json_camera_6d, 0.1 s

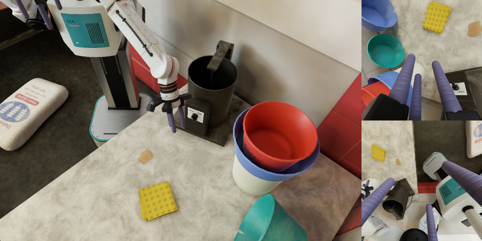R -471 -364 875, 0 58 81, -100 -1 1, 116. L -18 23 1005, 16 86 48, -70 -24 67, 44. Camera 1221, 0 -58 -81
{"right": {"position": [-0.471, -0.364, 0.875], "rotation": [-0.008, 0.812, -0.583, -1.000, -0.006, 0.006], "gripper": 0.116}, "left": {"position": [-0.018, 0.023, 1.005], "rotation": [-0.696, 0.442, -0.566, -0.700, -0.241, 0.672], "gripper": 0.044}}

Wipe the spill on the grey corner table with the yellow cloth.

{"right": {"position": [-0.471, -0.364, 0.875], "rotation": [-0.008, 0.812, -0.584, -1.000, -0.006, 0.006], "gripper": 0.116}, "left": {"position": [-0.036, 0.070, 1.021], "rotation": [-0.749, 0.392, -0.535, -0.643, -0.236, 0.728], "gripper": 0.039}}
